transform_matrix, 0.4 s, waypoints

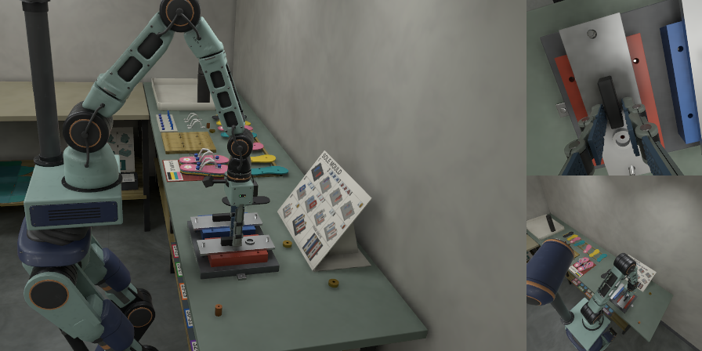R 403 -67 817, 1 0 -100, 1 100 0, 23. Base. Camera 96 -1235 1559, 28 87 -41, 96 -27 8
matrix: -1.000 0.007 0.012 0.403 0.007 1.000 0.003 -0.067 -0.012 0.003 -1.000 0.817; gripper: 0.023
base: 0.000 0.000 0.000

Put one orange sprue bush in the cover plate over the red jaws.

matrix: -1.000 0.007 0.012 0.402 0.007 1.000 0.003 -0.068 -0.012 0.003 -1.000 0.833
